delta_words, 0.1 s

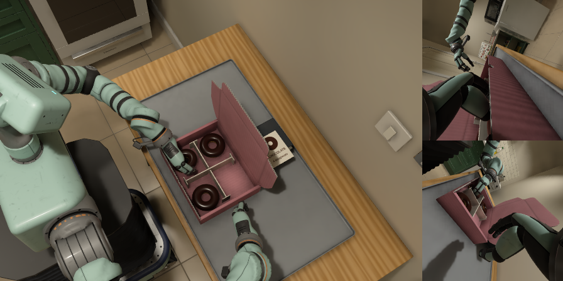R 110 1066 252, 31 89 34, -35 -23 91, 36, tips 12 15 104, 17 63 106, 3 64 105. L -54 1160 436, 49 87 -4, -47 31 83, 21, tips 12 -18 105, 17 -53 105, 3 -50 105. Base. Camera 1192, 1 91 41, 100 -1 0

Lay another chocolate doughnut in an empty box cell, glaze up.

R right 0 open 1t500500500i500500500m500500500 L right 0 close 3t500499500i500501500m500501500 B500500500
